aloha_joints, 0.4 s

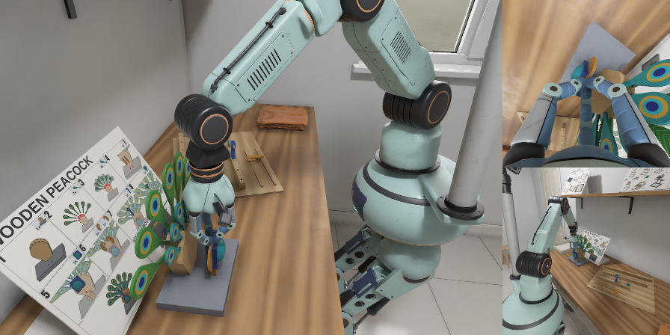R joints -38 37 85 -6 53 41, 437 351 144, 0 0 -100, 100 2 0, 0, tips 0 -8 147, 6 3 147, -6 3 148. Torso joints 283. Base. Camera 312 805 595, 9 -85 -52, -99 -11 2
[-0.665, 0.649, 1.480, -0.103, 0.916, 0.709, 0.00, 0.000, -0.008, 0.147, 0.006, 0.003, 0.147, -0.006, 0.003, 0.148, 0.283, 0.000, 0.000, 0.000]

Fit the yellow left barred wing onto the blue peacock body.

[-0.666, 0.645, 1.479, -0.104, 0.921, 0.711, 0.00, 0.000, -0.006, 0.145, 0.003, 0.001, 0.145, -0.002, 0.001, 0.145, 0.283, 0.000, 0.000, 0.000]
